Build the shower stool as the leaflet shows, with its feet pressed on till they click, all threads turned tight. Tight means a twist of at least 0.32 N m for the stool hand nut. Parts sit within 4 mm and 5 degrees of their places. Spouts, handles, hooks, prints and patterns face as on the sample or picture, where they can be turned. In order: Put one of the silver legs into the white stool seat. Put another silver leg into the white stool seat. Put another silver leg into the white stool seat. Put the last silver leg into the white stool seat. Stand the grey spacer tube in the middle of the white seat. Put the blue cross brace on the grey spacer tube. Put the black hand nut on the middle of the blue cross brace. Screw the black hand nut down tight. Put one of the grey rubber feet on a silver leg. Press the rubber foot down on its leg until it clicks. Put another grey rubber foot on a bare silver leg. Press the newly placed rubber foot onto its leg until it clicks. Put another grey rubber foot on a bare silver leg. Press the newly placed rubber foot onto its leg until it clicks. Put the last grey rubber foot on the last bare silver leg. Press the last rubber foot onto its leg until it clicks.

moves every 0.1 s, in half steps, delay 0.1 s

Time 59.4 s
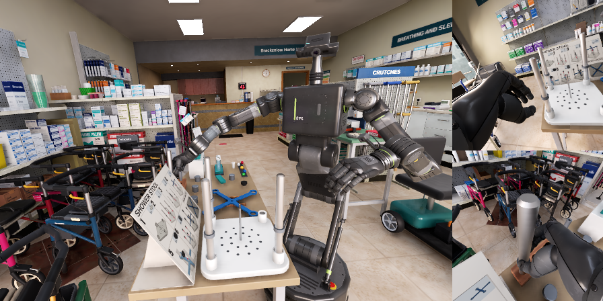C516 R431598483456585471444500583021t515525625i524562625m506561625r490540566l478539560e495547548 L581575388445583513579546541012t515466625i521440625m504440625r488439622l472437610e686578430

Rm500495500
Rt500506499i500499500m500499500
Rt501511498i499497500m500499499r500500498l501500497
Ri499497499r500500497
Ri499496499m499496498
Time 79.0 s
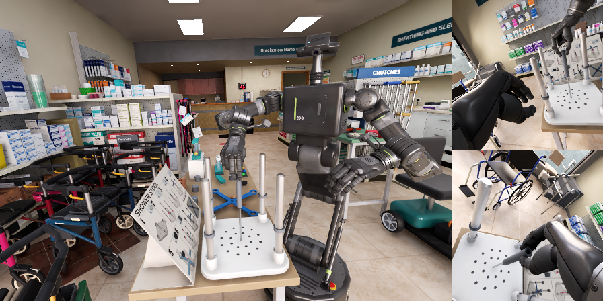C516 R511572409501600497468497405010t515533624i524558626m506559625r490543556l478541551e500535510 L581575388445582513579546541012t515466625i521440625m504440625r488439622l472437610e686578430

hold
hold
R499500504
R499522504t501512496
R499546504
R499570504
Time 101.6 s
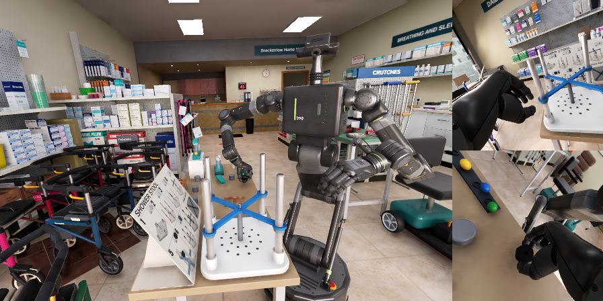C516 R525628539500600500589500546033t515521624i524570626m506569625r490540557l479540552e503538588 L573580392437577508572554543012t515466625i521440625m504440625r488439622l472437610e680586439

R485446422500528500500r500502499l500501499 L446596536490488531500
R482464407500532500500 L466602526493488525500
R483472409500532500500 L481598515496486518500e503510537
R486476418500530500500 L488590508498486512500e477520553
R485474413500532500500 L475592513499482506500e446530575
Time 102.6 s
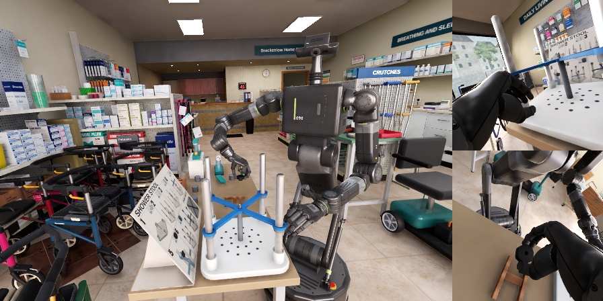C516 R517609495500600501599500489033t515521624i524570626m506569625r490542556l478541551e497548566 L545624404427565479544567560012t515466625i521440625m504440625r488439622l472437610e658597462

R487450400498538502500 L398530500503490496500e408482439
R489446404500538502500 L405518495500496498500e408478449
R492446405500538502500 L426508493e423480468
R495446403500538500500 L449504498
R497452402498538500500 L474500499
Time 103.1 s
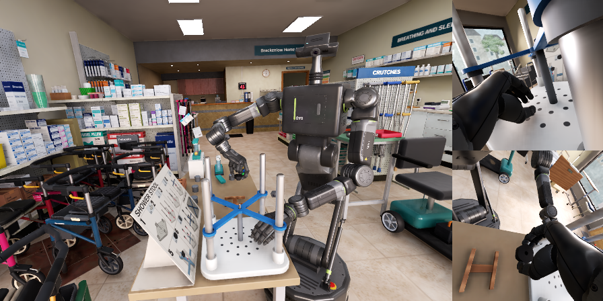C516 R513596469500600501590500457033t515521624i524570626m506569625r490542556l478541551e495548550 L522631404430567475541565564012t515466625i521440625m504440625r488439622l472437610e637593451

R498462400498538502500e497492434
R498472398500538502500
R496478395500540502500
R497484391498540500500
R497488391498538502500 L502498500
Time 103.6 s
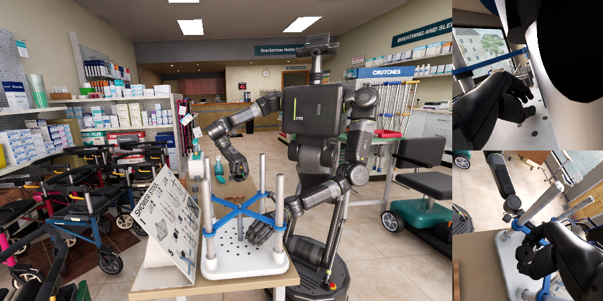C516 R512588442500600501570501429033t515521624i524570626m506569625r490542556l478541551e497547531 L520631404430567476541565564012t515466625i521440625m504440625r488439622l472437610e636593451

R499494392500538502500
R499496392500538502500
R500500398500536502500
R498502408498532502500
R498512436498524502500
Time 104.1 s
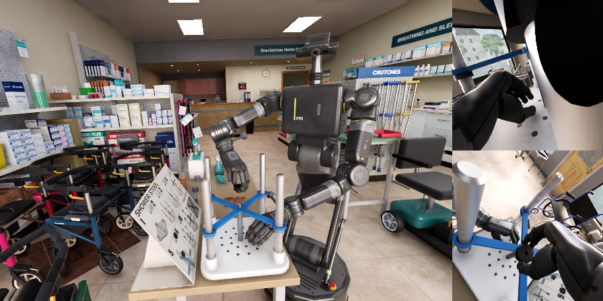C516 R511587415500600501543501410033t515521624i524570626m506569625r490542556l478541551e504545510 L520631404430567475541565564012t515466625i521440625m504440625r488439622l472437610e636593451

R500522467500514502500
R500520490
hold
hold
hold
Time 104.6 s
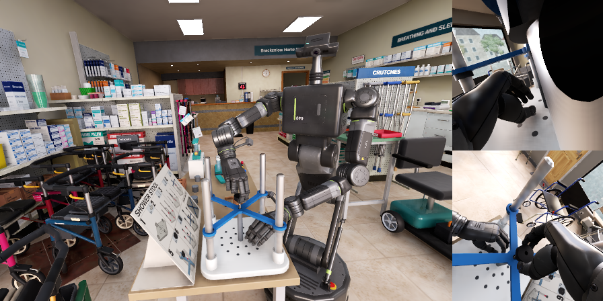C516 R511591408500600501535501406033t515521624i524570626m506569625r490542556l478541551e506546506 L520631404430567476541565564012t515466625i521440625m504440625r488439622l472437610e636593451

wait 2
R504498503 L502498500
hold
L504498501
hold
L502498500
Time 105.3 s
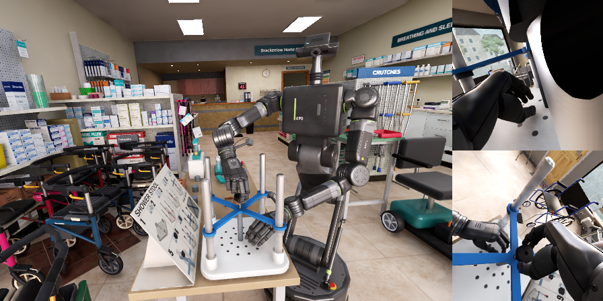C516 R511591408500600501535501406033t515521624i524570626m506569625r490542556l478541551e506546507 L520631404430567476541565564012t515466625i521440625m504440625r488439622l472437610e636593451

hold
R502504500 L500504500
R502514500 L502510502
R502518502e502502500 L502514502
R500514502 L502516502t500502500
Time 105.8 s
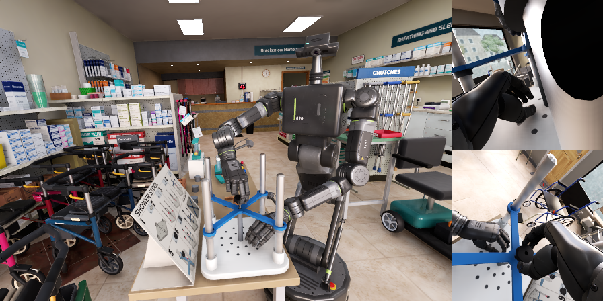C516 R511594408500600501535501406033t515521624i524570626m506569625r490542556l478541551e507547507 L520633404430567475541566564008t515463624i521440625m504440625r488439622l472437610e635592450

R500510500 L502518500t500505501
R502512500 L502522502t499507501
R500512500 L500524502t498511503
R500512500 L502526502t497514504
L502524502t495518505
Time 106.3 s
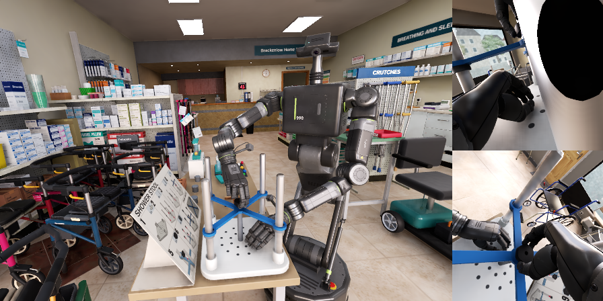C516 R511597408500600500535500406033t515521624i524570626m506569625r490542556l478541551e507548506 L519635404430566475540566563000t518454621i521440625m504440625r488438622l472437610e633591448

Lt495522505r500501500
Lt494525506
Lt493528506r500502500
Lt492530506
L504526503t492532506
Ri498491498 L504530503t491535505
Lt491537505r500501499
Lt491539505
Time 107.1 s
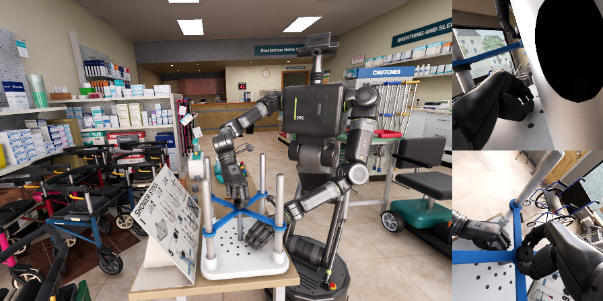C516 R511596408499600500535500406033t515521624i524570626m506569625r490542556l478541551e507548507 L519635404429566475539567563001t518455621i521440625m504440625r488439622l472437610e633590448

Lt490542504
Lt490543504r500499500
R500504500500502498500
R500504500500520500500 L504536503t490543504
R500504500500544500500 Lt490543503
R500504500500560500500
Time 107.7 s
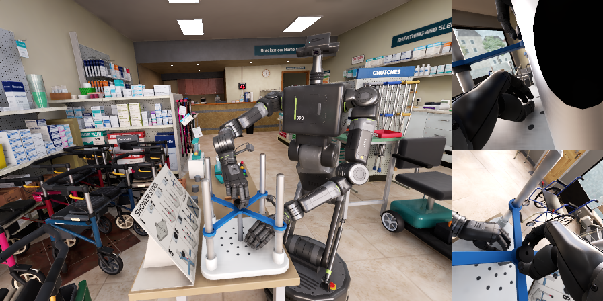C516 R511596409499600500527500404033t514522624i524570626m506570625r490542556l478541551e506548509 L519634404429566475539567563003t517457622i521440625m504440625r488439621l472437610e633590448

R498504498500562498500 Lt490542502
R498504498500544498500 L505536503t489543503
R498504498502520500500
R500504498502506500500
Rt504514497
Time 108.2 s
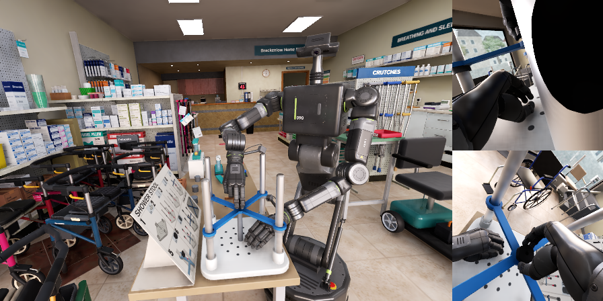C516 R511597409499600500491500400033t514522624i524570626m506570625r490542556l478541551e506550510 L519634404429566475539567563004t517458622i521440625m504440625r488439621l472437610e633590448

hold
Rt504512498i499492498m501493498 L505536503
R500504498500496498500t501505499i499497499m500497499
R501504496500492498500t499500500i500501500m500501500
R501504494t499499500i500501500 Lt490541502
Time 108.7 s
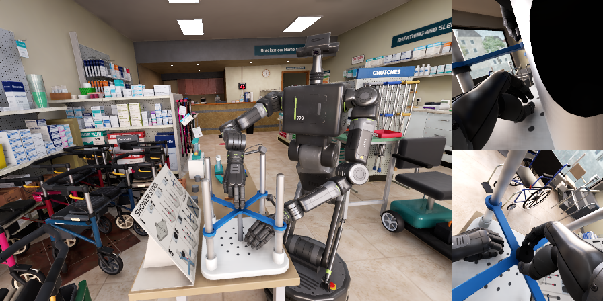C516 R511597409500600499492499400034t514521624i524571626m506570625r490542556l478541551e506550510 L519634404429566475539567563004t516459623i521440625m504440625r488439621l472437610e633590448

Rt499498500i500502500m500502500
R499502496500498500500t500498500i500502500m500502500
Rt500496500i500505500m500505500
Rt501491500i500509500m500509500r500498503l501498502
Rt502494500r500498506l500498505
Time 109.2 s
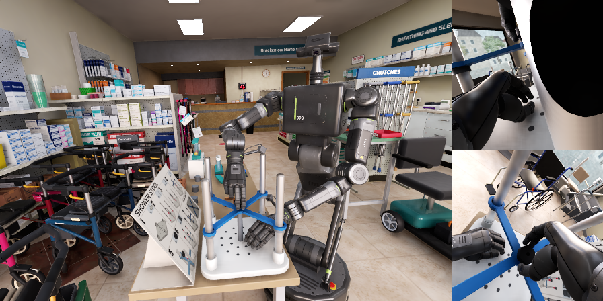C516 R512597408500600499495499400043t513517624i524575626m506575626r490542556l478541551e506550510 L519634404429566475539567563004t517459622i521440625m504440625r488439621l472437610e633590448

Rt502497500r500498505
Ri500501500
Rr500500502l500501503
Rr500500502
R497502495r500500502
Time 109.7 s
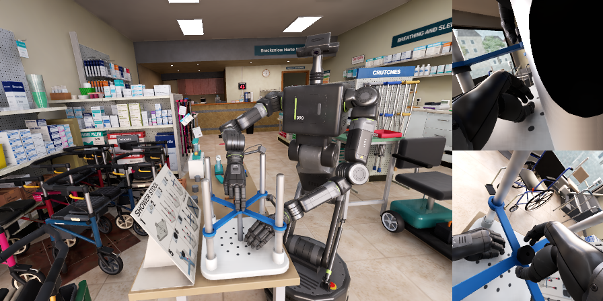C516 R512597408500600499495499400054t515512624i524581626m506581626r490540563l478540557e506550510 L519634404429566475539567563004t517459622i521440625m504440625r488439621l472437610e633590448

R495504493r500500502l501500501
R495506493r500500502
Rr500500502l500500501
Rl500499501
hold
hold
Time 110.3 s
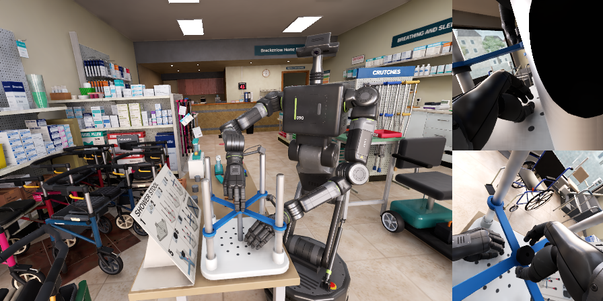C516 R511597408500600499495499400054t515512624i524581626m506581626r490540566l478539559e506550510 L519634404429566475539567563004t517459622i521440625m504440625r488439621l472437610e633590448

R513502476
R527500454502502498500
R526500442
R505500444t500505500
R477500453t498508500
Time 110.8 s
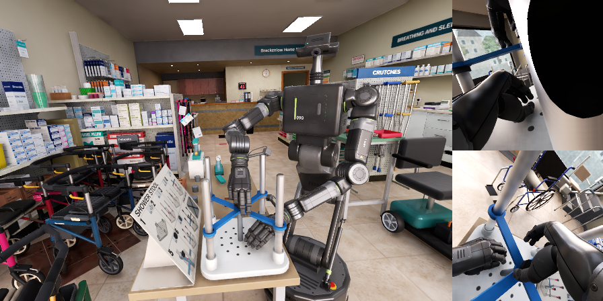C516 R516597399501600501494501400059t519507625i524581626m506581626r490540566l478539559e512549500 L519634404429566475539567563004t517459622i521440625m504440625r488439621l472437610e633590448

R455500469t495508500
R442500493t493506500
R444504517t491501500
R459506541t491496500e466500540 Lt488541502
R485508554t494490500e460508555
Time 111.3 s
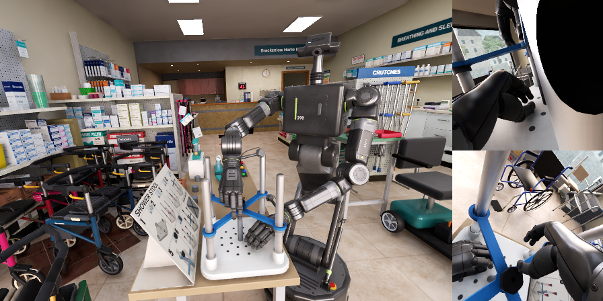C516 R506597398500600500494500400041t512525624i524581626m506581626r490540566l478539559e512546499 L519634403429566475539567563005t518459622i521440625m504440625r488439621l472437610e633591448

R515508548t499486500
R539506530t503487500 Lt488541503
R549502502t506491501 Lt489541503
R547500477t508496501
R529500455t508501501
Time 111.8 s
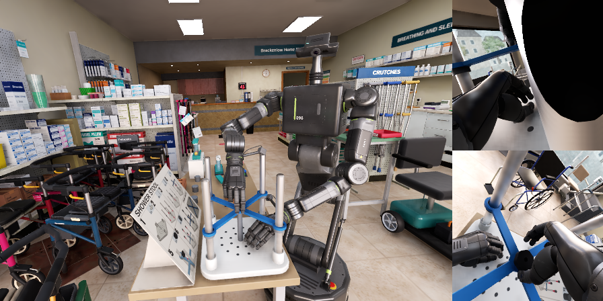C516 R514597404500600500494500400062t510504624i524581626m506581626r490540566l478539559e509549505 L519634404429566475539567563004t515459622i521440625m504440625r488439621l472437610e633591448

R507502446500500500500t507506501 Lt490541502
R479500453t503510500
R458500467t499512500 Lt490541503
R444500493t495510500 Lt490541503
R443504519t492505500
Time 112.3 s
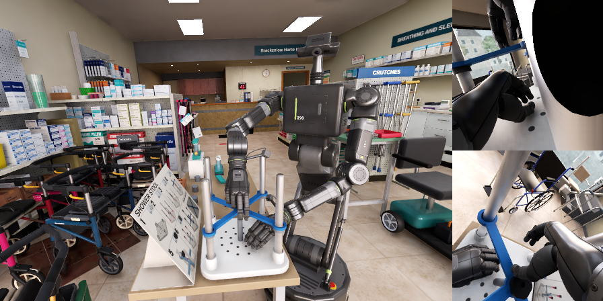C516 R511597394501600500494500400049t524517624i524581626m506581626r490540566l478539559e514546496 L519634403429565475539567563004t517459623i521440625m504440625r488439621l472437610e633591448

R457506540t490499500
R481508553t489491501 Lt488540502
R513510549t493484501 Lt487540502
R538510534t500481502 Lt487539502
R551506502t506485501 L505536503
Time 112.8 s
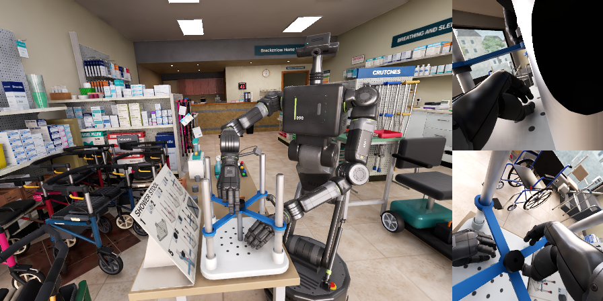C516 R508597405500600500494500400053t505513623i524581626m506581626r490540566l478539559e508549506 L519634404429566475539567563004t516459623i521440625m504440625r488439621l472437610e633591448

R547502477t509492501e512498482 Lt489539502
R531500455t509499501
R507500446t508505501 Lt490538502
R479500453t504509501 Lt490538503
R458500467t500512500 Lt490538503
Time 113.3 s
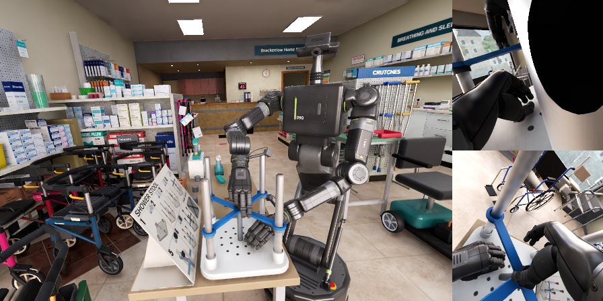C516 R515597397501600501494501400063t522503624i524581626m506581626r490540566l478539559e513547498 L519634404429566475539567563003t517458622i521440625m504440625r488439621l472437610e632590448

R446500493t495511500 Lt490539503
R446502518t492507500 L507536504t489539503
R457504540t490500500 Lt488539503
R481508553t489493500
R512510551t491485501 Lt487540503
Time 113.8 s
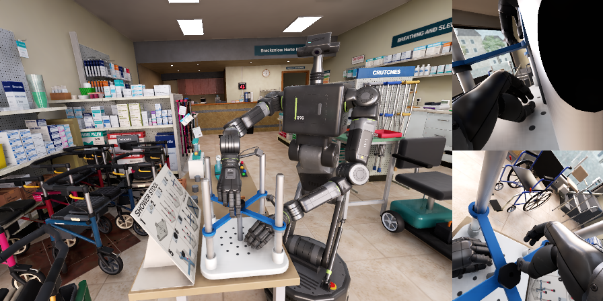C516 R506596400500600499493499400036t513530622i524581626m506581626r490540566l478539559e510547502 L519634404429566475539567563004t518458622i521440625m504440625r488439621l472437610e633590448

R538512536t498480502 Lt486540503
R552508504t505481502
R549502477t510490501 Lt488541503
R531500455t510497501
R507500446t508504501 Lt489542502
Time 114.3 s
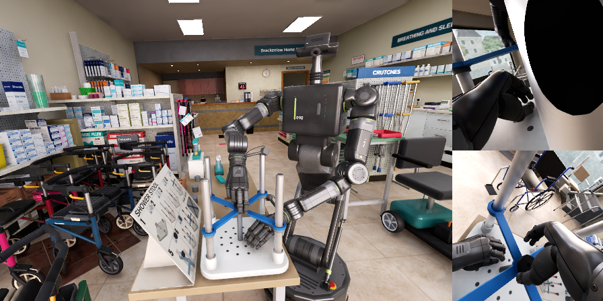C516 R515597402500600500494500400065t514501624i524581626m506581626r490540566l478539559e511549503 L519634404429566475539567563004t516458622i521440625m504440625r488439621l472437610e632590448

R479500451t504508501
R458500467t500512500 Lt489541502
R444500493t495512500e495484493
R442502515t493508500
R451504523t490501500 Lt487541502
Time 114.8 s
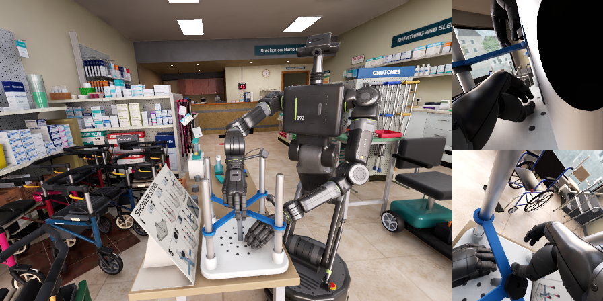C516 R508597395500600500494500400045t523521624i524581626m506581626r490540566l478539559e513546497 L519634404429565475539567563004t518459622i521440625m504440625r488439621l472437610e633591448

R466506520t489493500 Lt486541502
R481506513t491490500 Lt486541502
R491504504t494490500 Lt486541502
Rt500495501
Rt503498501
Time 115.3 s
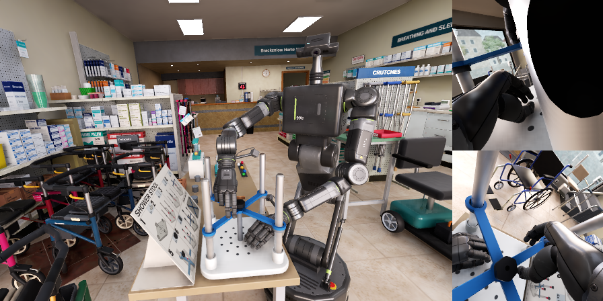C516 R504597399500600500494500400054t511512624i524581626m506581626r490540566l478539559e511546499 L519634404429566475539567563004t516458621i521440625m504440625r488439621l472437610e633591448

Rt504500501
hold
R500502500
R504502503
R505502505t502501500
R507502507
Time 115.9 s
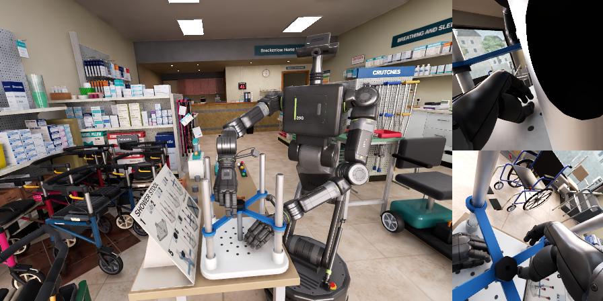C516 R504597399500600500494500400052t513514625i524581626m506581626r490540566l478539559e511546500 L519634404429566475539567563004t516459621i521440625m504440625r488439621l472437610e633591448

R509502508
R511502508t505497500
R511502506
R511502506t507497500 Lt488541503
R511502506t508498500
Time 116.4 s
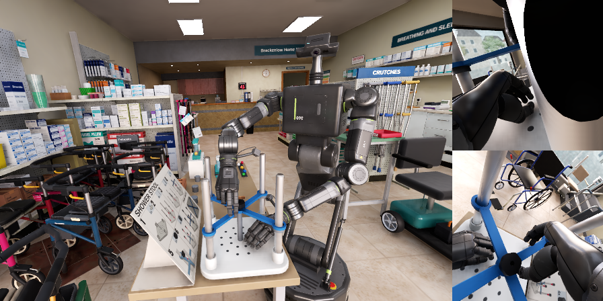C516 R505597402500600500494500400053t511513624i524581626m506581626r490540566l478539559e509548503 L519634404429566475539567563004t516459621i521440625m504440625r488439621l472437610e633591448

R511502506t510500500
R511500504
R514500503t510503500
R515500499t509505500
R515500497t508506500 Lt489541503
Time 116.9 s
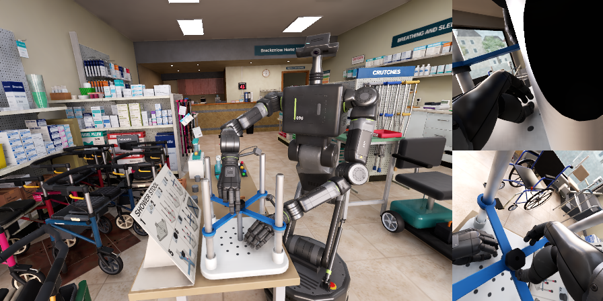C516 R507597405500600500494500400059t515507624i524581626m506581626r490540566l478539559e508548506 L519634404429566475539567563004t516459621i521440625m504440625r488439621l472437610e633591448

R517500495t507508500
R518500493t505510500
R516500493t504511500
R514500493t502512500
R510500490t500513500
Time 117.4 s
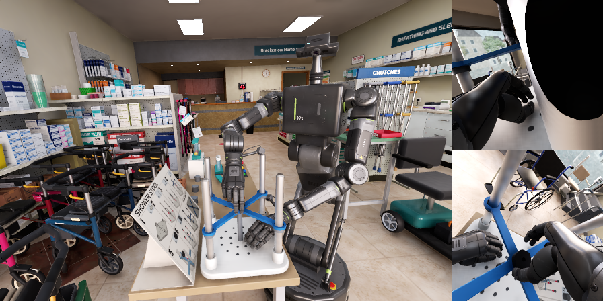C516 R511597405500600500494500400058t521508624i524581626m506581626r490540566l478539559e508549506 L519634404429566475539567563004t516459621i521440625m504440625r488439621l472437610e633591448

R509500485t498512500
R509500484t497512500
R509500484t497513499
R507500485t496513499
R503500484t495513499
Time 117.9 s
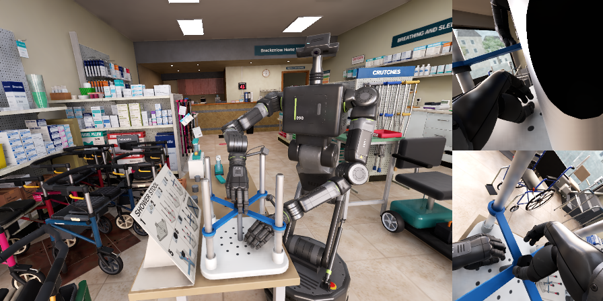C516 R514597404500600501494501400055t520511625i524581626m506581626r490540566l478539559e509549505 L519634404429566475539567563004t517459621i521440625m504440625r488439621l472437610e633591448

R500500482t494512499
R498500481
R498500479t493512499
R496500481t493512498
R493500482t492508498
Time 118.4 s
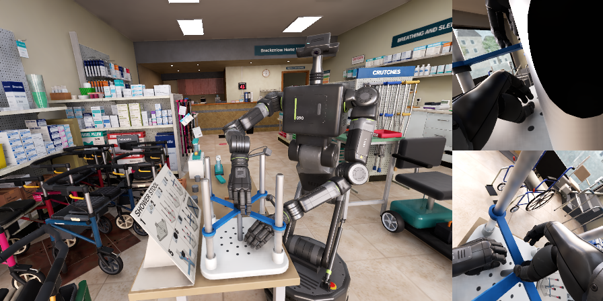C516 R516597401501600500494500400047t518519624i524581626m506581626r490540566l478539559e511549502 L519634404429566475539567563004t517459622i521440625m504440625r488439621l472437610e632591448

R491502486t492503499
R486502487t493499500
R486502489t494495500
R484502489t494493500
R484504489t494491500
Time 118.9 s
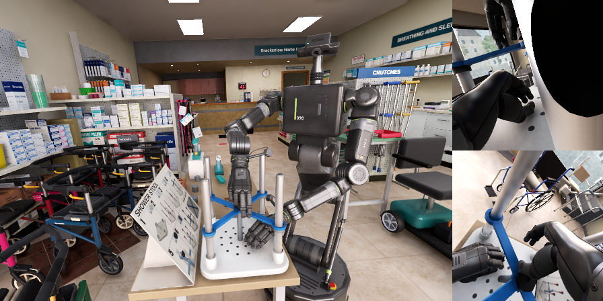C516 R515597397501600500494500400043t515523623i524581626m506581626r490540566l478539559e513548499 L519634404429566475539567563004t517459622i521440625m504440625r488439621l472437610e633591448

R482504490t494491500
R481504492t494490500 Lt487541503
R480504496t494489501
R480504498t495489500 Lt487541502
R475504501t495488500 L507538504
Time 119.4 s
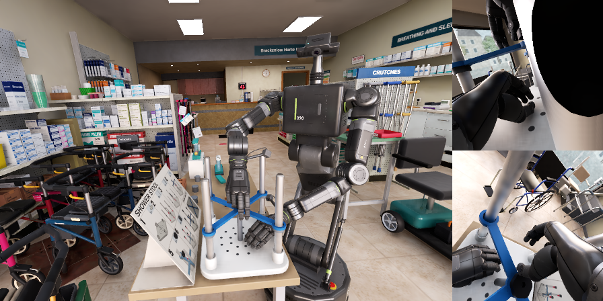C516 R513597395501600500494500400048t515518624i524581626m506581626r490540566l478539559e514547497 L519634404429565475539567563005t517459622i521440625m504440625r488439621l472437610e633591448

R475506501t494488500 Lt486541502
R475506503t493488500
R475508505t492487500
R473508511t491487499
R473508513t490487499 Lt485541503
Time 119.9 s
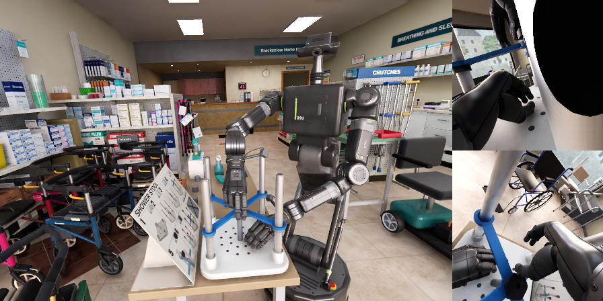C516 R511596394501600500494500400050t518516625i524581626m506581626r490540566l478539559e514546496 L519634404429565475539567563004t518459621i521440625m504440625r488439621l472437610e632591448

R472508517t489486498 Lt485541502
R474508517t488485498 Lt484540502
R500502498500500498500t489483498
Rt494481499
Rt501484500
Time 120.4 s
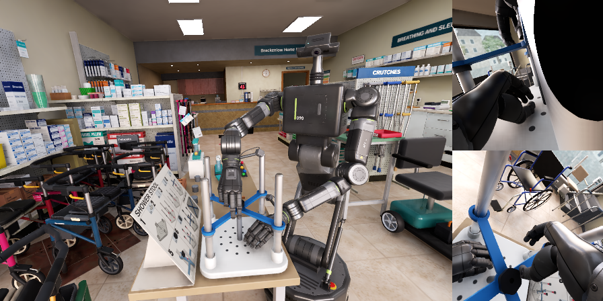C516 R509596395501600499493500400054t503512623i524581626m506581626r490540566l478539559e514546496 L518634404429566475539567563004t518459621i521440625m504440625r488439621l472437610e633591448

Rt508487501
Rt511488501 Lt484540503
Rt513489501
Rt516490501
Rt517490501
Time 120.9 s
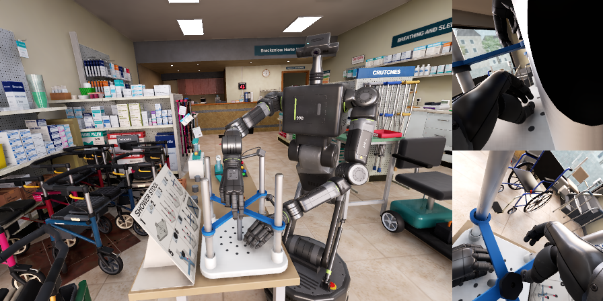C516 R509596395501600499494499400055t504511623i524581626m506581626r490540566l478539559e514546496 L518634404429566475539567563005t517459621i521440625m504440625r488439621l472437610e633591448

Rt517489500 L510536500
R506496499502496500500t511500501i500498500m500497500
R508486502502486500500t509507501i500495500m500495499r500501498l501500498
R508480512500476500500t508512500i500493499m500493498r500500497 Lt485539502
R503484527500468500500t505497501i500502500m500502500r500500501l500500501 L510536500
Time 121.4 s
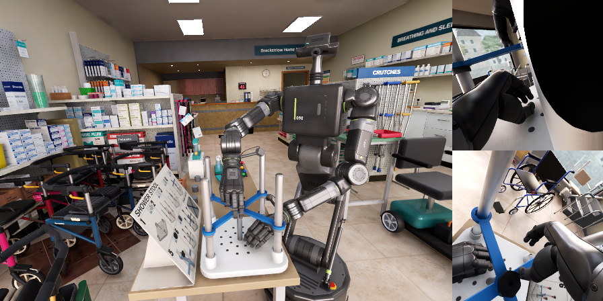C516 R510594395501600500502500400047t513516624i524578626m506578625r490540565l479539558e513546497 L518634404429566475539567563005t517460621i521440625m504440625r488439621l472437610e633591448

R498494538502464500500t501495500i500505500l500500502
R500500543502462500500r500500502
R502506543502464500500
R502512541502466500500
R501520527500478500500
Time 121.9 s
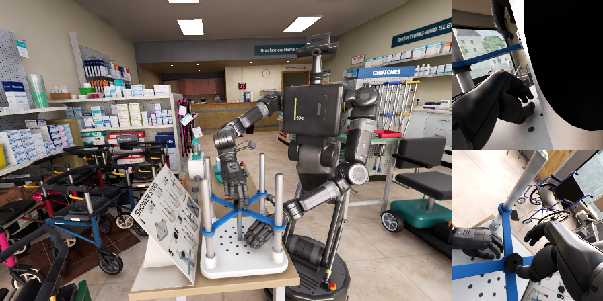C516 R510593406499600500533500406053t515513624i524581625m506581625r490540566l479539560e508548505 L518634404429566475539567563005t517460621i521440625m504440625r488439621l472437610e633591448

R500530510500490498500
R500528500
hold
hold
hold
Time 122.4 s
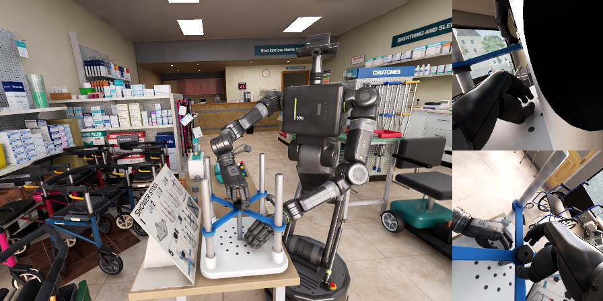C516 R511598409500600500540500408053t515513624i524581625m506581625r490540566l479539560e509550506 L518634404429566475539567563005t517460621i521440625m504440625r488439621l472437610e633591448

hold
Lt486540503
R499502494
hold
L510536500t486539502
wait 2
R498500500500498500500t500505500i500496500m500496500
R500500502t500506500i500495500m500495500
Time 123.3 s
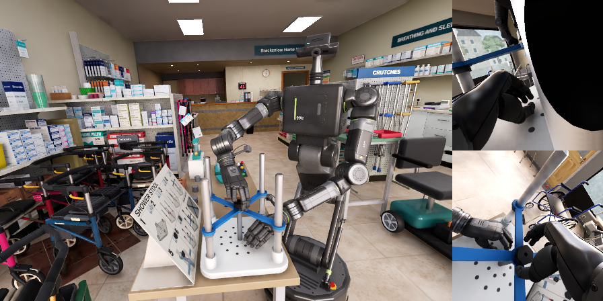C516 R511598409500600500540500408052t515513624i524581625m506580625r490540566l479539560e509550505 L519634404429566475539567563006t517460622i521440625m504440625r488439621l472437610e633591448

R500500502t500506500i500495500m500495500
Rt500505500i500495500m500495500
Ri500495500m500495500
Rt500504500i500495500m501495500
Rt500499500i500495500m501495500
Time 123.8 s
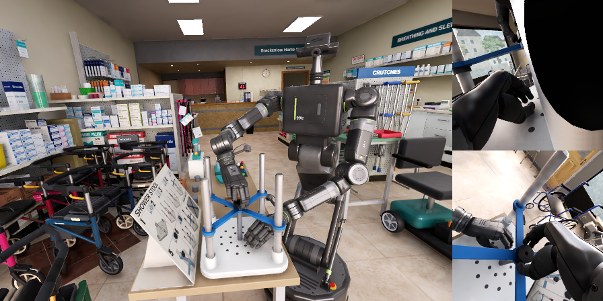C516 R511597409500600500540500408037t515520625i524572625m506572625r490540566l479539560e508550506 L519634404429566475539567563006t517460622i521440625m504440625r488439621l472437610e633591448

R499502496500502500500i500495500m500499500
R499502496500514500500t500501500i500499500
R498502498500530500500t501517497i499494499m499493498r500500499l500500499e488500518
R498502498500538500500t502531491i498489496m500487495r500500497l500500497
R498500498500540500500i498488496m500487495l501500497
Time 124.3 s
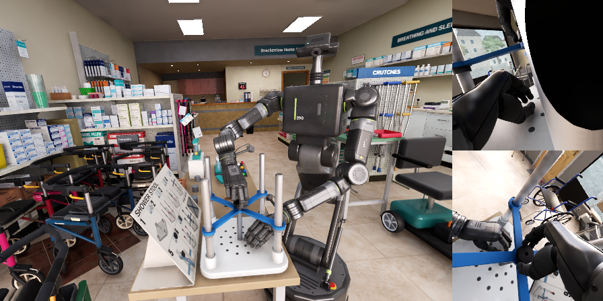C516 R511598410500600500524500403033t514522624i524570625m506570625r490540565l479539559e507550509 L519634404429566475539567563006t517460622i521440625m504440625r488439621l472437610e633591448

R497500495500540500500t505528491i498486496m500486495r500500497
R497500495500540500500t507531490i498485496m499484494r500500497l501501497
R497500495500540500500t508534488i498483495m499482493
R497500495500540498500t508536487i497482495r500500497
R497500495500540498500r500500497l500500498
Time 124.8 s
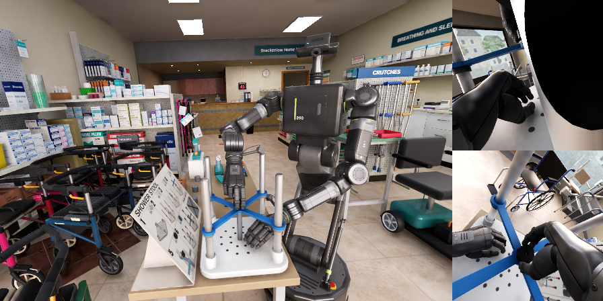C516 R511598410500600500490500400032t512523624i525569625m506570625r490540561l479540555e507552511 L519634404429566475539567563006t517460622i521440625m504440625r488439621l472437610e633591448

R497500495502540500500t509536486l500500498
R497500495502542500500
R497500495500540500500t512536486r499501498l500501498
R497500495500532500500
R496500497500520500500e502496492
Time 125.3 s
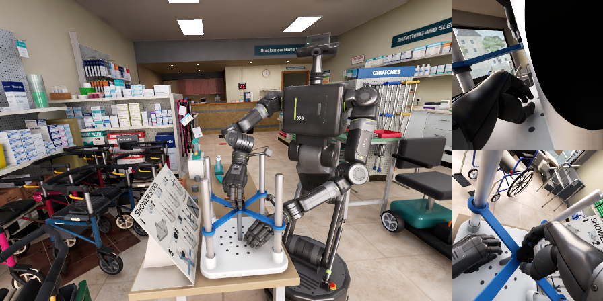C516 R511598409500600500459500409031t510523624i525569625m506570625r490541557l479541552e509554510 L518634404429566475539567563005t517460622i521440625m504440625r488439621l472437610e632591448

R499500496502516500500t514536486i497482494r500501499l500501499
R499500496502514500500
R499500496500516500500
R499500496500514500500t515537485i496482494r500502499
R499500496500514498500
